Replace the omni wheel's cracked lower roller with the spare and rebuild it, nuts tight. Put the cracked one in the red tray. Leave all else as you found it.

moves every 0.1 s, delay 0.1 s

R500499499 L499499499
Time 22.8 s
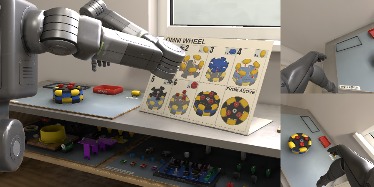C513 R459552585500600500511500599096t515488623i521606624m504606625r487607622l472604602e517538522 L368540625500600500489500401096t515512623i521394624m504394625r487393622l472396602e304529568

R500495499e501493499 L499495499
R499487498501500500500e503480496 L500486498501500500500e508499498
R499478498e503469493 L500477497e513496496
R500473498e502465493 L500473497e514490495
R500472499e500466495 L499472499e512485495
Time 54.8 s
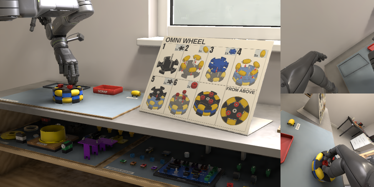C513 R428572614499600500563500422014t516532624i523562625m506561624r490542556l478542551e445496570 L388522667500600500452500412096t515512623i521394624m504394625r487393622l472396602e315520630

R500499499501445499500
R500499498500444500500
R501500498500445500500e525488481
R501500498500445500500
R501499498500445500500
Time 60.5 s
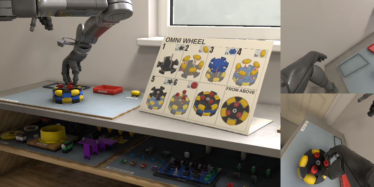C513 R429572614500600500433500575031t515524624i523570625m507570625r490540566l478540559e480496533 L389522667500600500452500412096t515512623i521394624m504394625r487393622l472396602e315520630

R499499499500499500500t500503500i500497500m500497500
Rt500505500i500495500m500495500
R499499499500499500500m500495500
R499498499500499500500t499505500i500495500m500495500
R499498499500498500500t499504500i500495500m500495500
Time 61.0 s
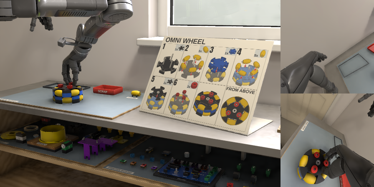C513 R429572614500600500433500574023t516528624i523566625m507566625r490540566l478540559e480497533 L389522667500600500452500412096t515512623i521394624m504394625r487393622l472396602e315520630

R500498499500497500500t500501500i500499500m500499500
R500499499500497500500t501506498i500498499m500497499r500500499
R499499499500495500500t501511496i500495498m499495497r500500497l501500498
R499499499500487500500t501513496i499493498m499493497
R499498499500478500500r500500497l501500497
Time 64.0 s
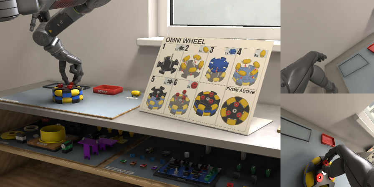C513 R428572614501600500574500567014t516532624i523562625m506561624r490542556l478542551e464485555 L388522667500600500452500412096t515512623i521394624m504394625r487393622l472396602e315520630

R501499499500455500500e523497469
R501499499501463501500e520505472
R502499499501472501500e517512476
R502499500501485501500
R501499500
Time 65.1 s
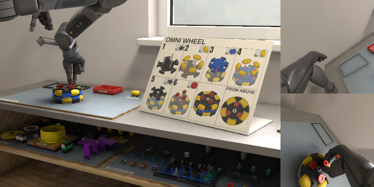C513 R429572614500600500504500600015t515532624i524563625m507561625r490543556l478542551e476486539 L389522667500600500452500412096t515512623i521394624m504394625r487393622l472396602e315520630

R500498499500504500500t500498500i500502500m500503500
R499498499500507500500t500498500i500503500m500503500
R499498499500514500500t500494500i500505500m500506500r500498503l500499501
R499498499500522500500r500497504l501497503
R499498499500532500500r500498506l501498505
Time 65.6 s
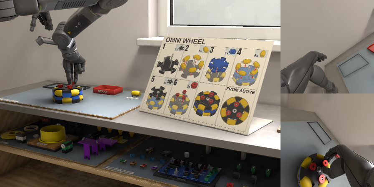C513 R429572614500600500517500599023t515528624i524567625m507566625r490542557l478541552e476487541 L389522667500600500452500412096t515512623i521394624m504394625r487393622l472396602e315520630

R498498499500540500500
R499498499500548500500l500500502
R499498500500553499500r500500502l500500502
R498498500499555499500r500500502e469513535
R498499500499555500500r500500502l501500502
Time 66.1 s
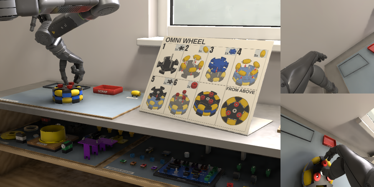C513 R429571614500600501580500560030t515524624i524569625m507569625r490540563l478539557e467493553 L389522667500600500452500412096t515512623i521394624m504394625r487393622l472396602e315520630

R499499499500555500500r500500502l501500502
R500499499500556500500e471512523
R500499499499555500500l500500501e470497522
R500499500499555500500e471490520
R500498500500555499500e477497515
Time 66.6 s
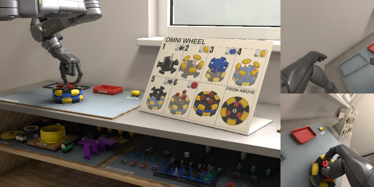C513 R428571614499600500593501464030t515524624i524569625m507569625r490540566l479539559e452498566 L389521667500600500452500412096t515512623i521394624m504394625r487393622l472396602e315520630

R501499499500554499500e484503509
R501499499500555500500
R501499499501555501500
R501500498501555501500
R502499499500555500500
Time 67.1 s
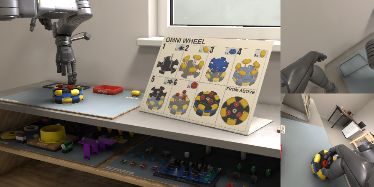C513 R428571614500600500519500402030t515524624i524569625m507569625r490540566l479539560e445500571 L388522667500600500452500412096t515512623i521394624m504394625r487393622l472396602e315520630

R501499499500554500500
R501500498500554500500
R501500498501555500500e536502473
R501500498501555500500
R501499498501555501500
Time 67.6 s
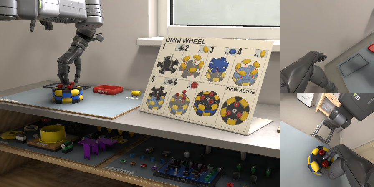C513 R429572615501600500428500431030t515524624i524569625m507569625r490540566l479539560e457504562 L388522667500600500452500412096t515512623i521394624m504394625r487393622l472396602e315520630

R500499498501555501500
R500500497501555500500
R499500498501555500500
R499500498501551500500
R498499499501545500500e514476476
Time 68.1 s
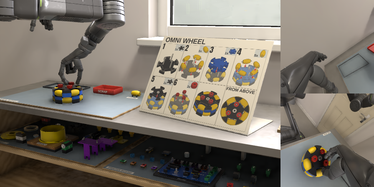C513 R429572614501600499403501524030t515524624i524569625m507569625r490540566l479539560e475502541 L389521667500600500452500412096t515512623i521394624m504394625r487393622l472396602e315520630

R498500499501536500500
R498500499501527500500
R498500499501515500500
hold
hold
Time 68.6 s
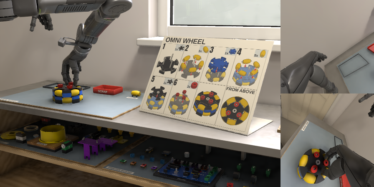C513 R429573614500600500433500574030t515524624i524569625m507569625r490540566l479539560e479491535 L389522667500600500452500412096t515512623i521394624m504394625r487393622l472396602e315520630

hold
Rt500504500i500496500m500495500
R499498499500499500500
Rt500504500i500495500m500495500
R499498499500499500500t500503500i500495500m500495500
R499499499500498500500t500503500i500496500
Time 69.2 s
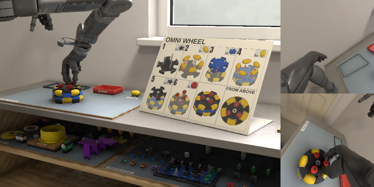C513 R429572614500600500433500574022t515528624i524565625m507564625r490540566l479539560e479491535 L389522667500600500452500412096t515512623i521394624m504394625r487393622l472396602e315520630

R499499499500497500500t500503500i500497500
R499499499500497500500t500501500i500499500
R500499499500495500500t500505498i499497499m499497498r500500499l500500499
R500499499500487500500t501510497i499495498m499495497r500500497l501500497
R500499499500478500500t501511497i499494498m500494497
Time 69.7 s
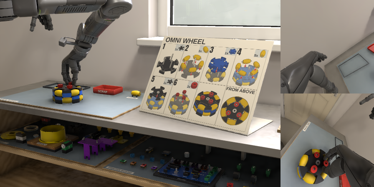C513 R429572614500600500429500570016t515531624i524562626m506561625r490540566l478539559e479493535 L389522667500600500452500412096t515512623i521394624m504394625r487393622l472396602e315520630

R500498499500468500500i499493498m500494498r500500497l501501497
R500498499500459500500r500500497l501501497
R500499500500452500500t499509497
R499499500500448500500t499511497m500494498r500500497l500500498
R499498500500444500500l500500498
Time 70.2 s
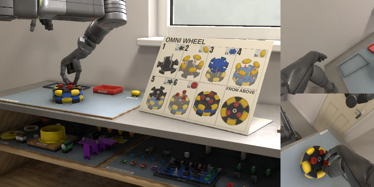C513 R429572614500600500401500516013t516532624i524561625m506560625r490540561l479540555e474503543 L389522667500600500452500412096t515512623i521394624m504394625r487393622l472396602e315520630

R499499500500444500500r500501497l500500498
R499499500500445499500l500501498
R499499499500445499500
R499498499500444499500r500501499l500501499
R499499500500444499500
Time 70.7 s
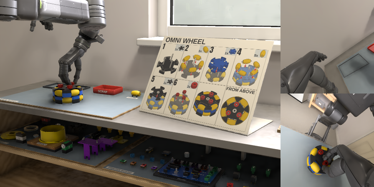C513 R429572614499600500433500425013t516532624i524561625m506560625r490541557l479541552e456505563 L389522667500600500452500412096t515512623i521394624m504394625r487393622l472396602e315520630

R499499500501444498500
R499498499501444498500t498511496r500501499l500501499
R499499499500444499500e488483508
R500499499500444499500
R500498499501445499500
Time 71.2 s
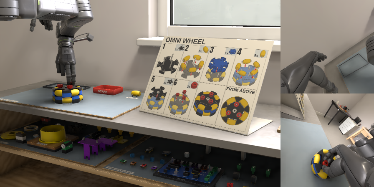C513 R428572614499600500528500404013t516532624i524561625m506560625r490542556l478542551e444500571 L388522667500600500452500412096t515512623i521394624m504394625r487393622l472396602e315520630

R500499499501444499500
R501499499501444499500
R501498498501443499500
R501499498500445500500
R501499498500445500500e527491480
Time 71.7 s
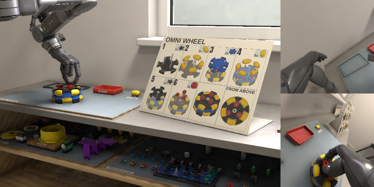C513 R428572614500600500596500473013t515532623i524561625m506560625r490542556l478542550e449490568 L388522667500600500452500412096t515512623i521394624m504394625r487393622l472396602e315520630

R501499498500445500500
R501499498501445500500
R501499498501445500500
R501499498500445501500
R501499498500449501500
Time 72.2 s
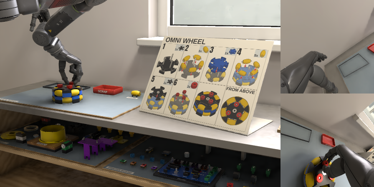C513 R428572614501600500574500567013t515532623i524561625m506560625r490542556l478542550e463483556 L388522667500600500452500412096t515512623i521394624m504394625r487393622l472396602e315520630

R501499499500454501500e527503466
R501499499501464500500e523513471
R502499499501473500500
R502498499500485501500
R501497499500495501500
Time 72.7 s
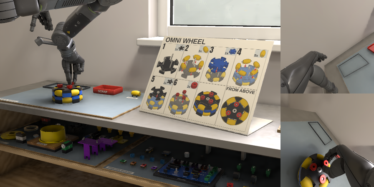C513 R428572614501600500508500600013t515532623i524561625m506560625r490542556l478542550e475484542 L389522667500600500452500412096t515512623i521394624m504394625r487393622l472396602e315520630

R501496499
R501494499
R500492500
R500490500
R499490499
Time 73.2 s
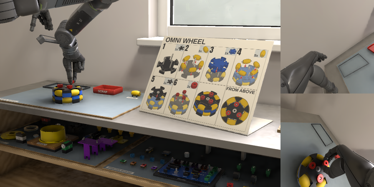C513 R429570614500600500504500600013t514532623i524561625m506560625r490542556l478542550e475482540 L389522667500600500452500412096t515512623i521394624m504394625r487393622l472396602e315520630

R499490499
R500491499
R500493499
hold
R499497500
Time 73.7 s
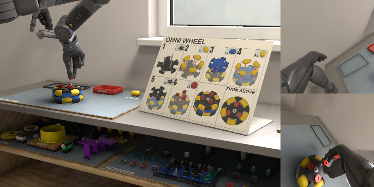C513 R429566614500600500504500600013t514532623i524561625m506560625r490542556l478542550e475479539 L389522667500600500452500412096t515512623i521394624m504394625r487393622l472396602e315520630

hold
hold
R500499499
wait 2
R502499495500506500500
R504499490500514500500
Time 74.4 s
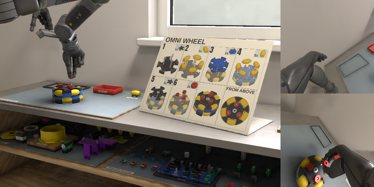C513 R429565614500600500504500600013t514532623i524561625m506560625r490542556l478542550e475478539 L389522667500600500452500412096t515512623i521394624m504394625r487393622l472396602e315520630

R509499482500525500500
R512499475500535500500
R514500471500541500500
R515500470500544499500
R516500468499546499500t501510497i498493498r499501500
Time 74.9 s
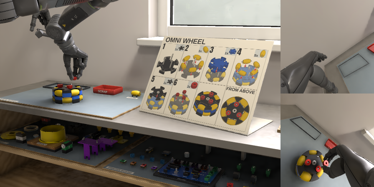C513 R434565605499600500551500586013t514532623i524561625m506560625r490542556l478542550e477482537 L389521667500600500452500412096t515512623i521394624m504394625r487393622l472396602e315520630

R516499469499545500500
R516500468499546500500e497507507
R515500469499546499500e498507506
R514501470499546499500e499510504
R513505473499545500500e498506504
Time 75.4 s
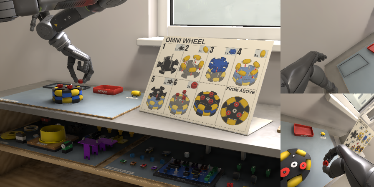C513 R443565589500600501598500520013t515532623i523561625m506560625r490543556l478542550e476486540 L389521667500600500452500412096t515512623i521394624m504394625r487393622l472396602e315520630

R510513479499545500500e496505508
R507520487499546500500e494514511
R503527493499546500500e494525512
R500530497500544500500
R499529499500538500500
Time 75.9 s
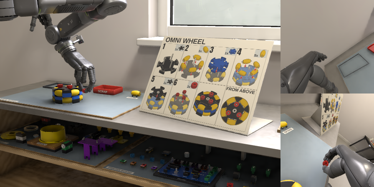C513 R448574580500600500581500441013t515532623i523561625m506560625r490543556l478542550e474493544 L389521667500600500452500412096t515512623i521394624m504394625r487393622l472396602e315520630

R500524500500531500500
R500517499500519500500
R499511499500509500500
R499506499
hold
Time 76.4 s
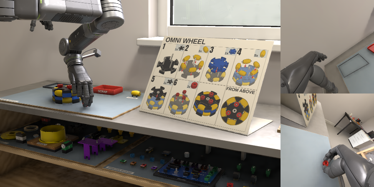C513 R448586579500600500545500411013t515532623i523561625m506560625r490543556l478542550e472504546 L389521667500600500452500412096t515512623i521394624m504394625r487393622l472396602e315520630

R500500500
hold
hold
hold
Rt500505499i500497499m500497499
Rt499500500i500499500m500499500
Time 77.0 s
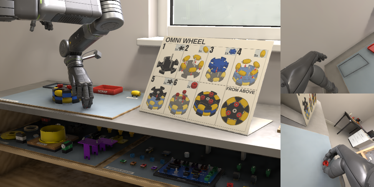C513 R447587580500600500545500411013t515532623i523561625m506560625r490543556l478542550e472504546 L389522667500600500452500412096t515512623i521394624m504394625r487393622l472396602e315520630

Rt500499500i500501500m500501500
Rt500499500i500502500m500502500
Rt500499500i500503500m500503500
Rt500498500i500503500m500503500
Rt501494500i500506500m500507500r500498503l500498503
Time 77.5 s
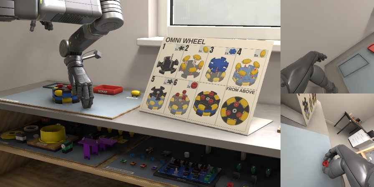C513 R447587580500600500545500411018t514530624i524563625m506563625r490543556l478542550e472504546 L389522667500600500452500412096t515512623i521394624m504394625r487393622l472396602e315520630

Rr500499503l500499503
Rt501497501r500498506l501498506
Rr500500504l501499503
Rr500500502
Rr500500502l500500502
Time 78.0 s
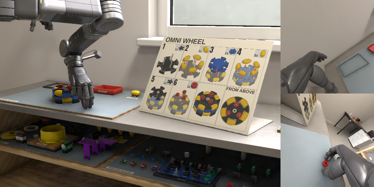C513 R447587580500600500545500411030t515524624i524569625m506569625r490541562l478540556e472504546 L389522667500600500452500412096t515512623i521394624m504394625r487393622l472396602e315520630

hold
Rr500500502
Rr500500502l501500502
R500497499t500498500i500502500m500501500
R500492499
R499484499m500501500r500499501
R499475499e502484498
